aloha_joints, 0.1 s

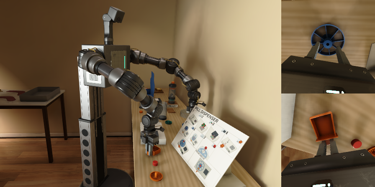R joints 79 26 -126 96 -50 -14 -84, 456 -229 17, 0 0 -100, 89 -46 0, 13. L joints 82 12 -126 51 -54 16 -32, 636 241 68, 0 0 -100, 20 -98 0, 54. Torso joints 895. Base. Camera 755 -1108 630, -37 89 -26, 92 39 2
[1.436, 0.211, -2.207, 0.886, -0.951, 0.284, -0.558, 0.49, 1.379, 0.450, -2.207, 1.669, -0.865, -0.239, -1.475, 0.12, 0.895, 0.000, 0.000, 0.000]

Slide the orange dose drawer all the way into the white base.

[1.437, 0.213, -2.206, 0.890, -0.951, 0.282, -0.557, 0.49, 1.426, 0.466, -2.186, 1.751, -0.916, -0.244, -1.393, 0.07, 0.895, 0.000, 0.000, 0.000]
